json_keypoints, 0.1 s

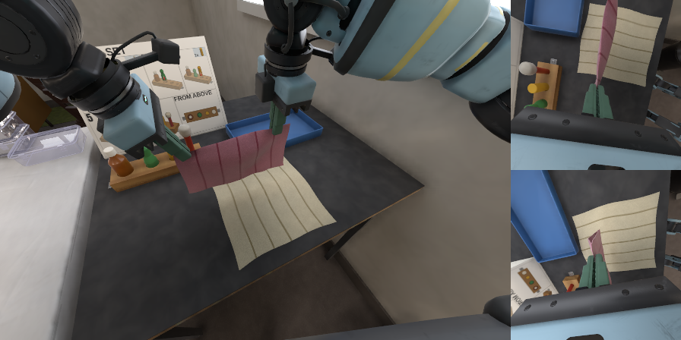R 553 -83 183, 12 1 -99, -95 -30 -12, 2. L 491 102 183, 21 -32 -93, -95 -31 -11, 2. Base. Camera 239 -8 399, 67 -7 -74, -10 -100 0
{"right": {"points": [538.5, -84.0, 301.6, 563.5, -79.2, 183.9, 542.4, -85.9, 181.2]}, "left": {"points": [466.6, 140.0, 293.9, 480.9, 98.7, 181.6, 501.8, 105.5, 184.0]}, "base": [0.0, 0.0, 0.000]}

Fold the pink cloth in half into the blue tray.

{"right": {"points": [565.7, -127.7, 302.2, 596.5, -122.2, 185.7, 574.4, -129.3, 181.9]}, "left": {"points": [492.8, 95.8, 294.1, 513.6, 55.5, 182.4, 534.3, 62.5, 185.9]}}
